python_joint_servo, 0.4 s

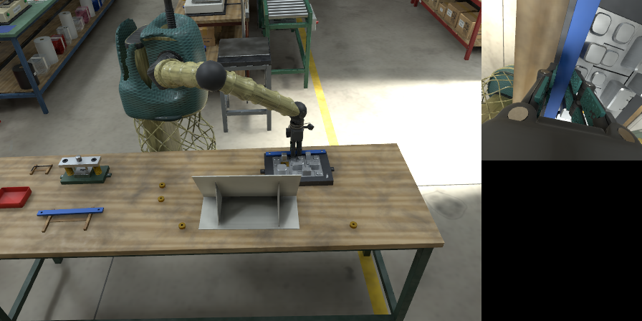R joints 121 40 33 103 109 52 31, 739 -295 56, 1 0 -100, 24 -97 0, 26. Torso joints 697. Base. Camera 917 -1815 1276, -22 73 -64, 97 25 -5
arm.servo_j([2.115, 0.705, 0.583, 1.804, 1.902, 0.911, 0.540])
arm.gripper.move(0.026)
torso.move(0.697)
base.move(0.000, 0.000, 0.000)

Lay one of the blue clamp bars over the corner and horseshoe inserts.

arm.gripper.move(0.041)
